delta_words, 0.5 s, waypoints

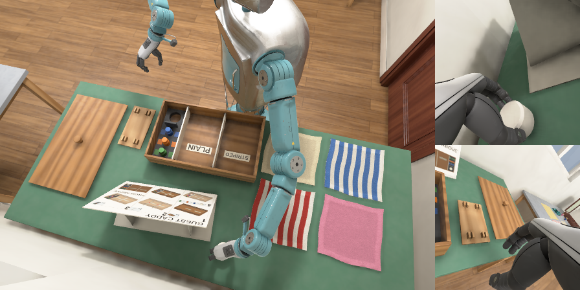R -324 850 727, 0 100 0, -90 0 -44, 50, tips 15 15 124, 21 79 126, 4 79 126. L -22 1022 -30, -6 100 -2, 94 6 34, 49, tips 15 -14 124, 22 -77 125, 4 -78 125. Base. Camera 1063, -4 93 37, 100 4 0

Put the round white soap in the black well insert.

R right 0 open 1t500500500i500500500m500500500 L right 19 up 42 away 22 tipaway 0 close 15t503469493i499520496m500512497 B500500500
